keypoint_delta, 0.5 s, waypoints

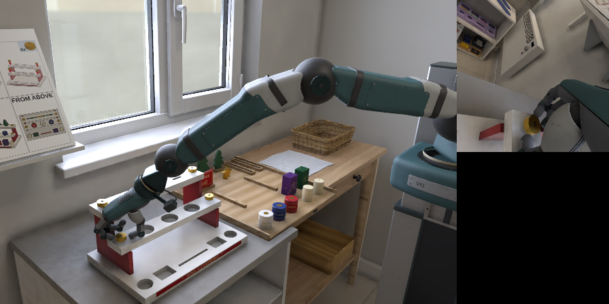R -237 536 819, -7 99 14, -97 -4 -23, 19, tips 16 23 107, 17 71 108, 7 43 74. Base. Camera 1439, 1 35 94, 100 -3 0

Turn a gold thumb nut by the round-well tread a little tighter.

R535519467414453592425456552t500500500i500501500m500500500 B500500500
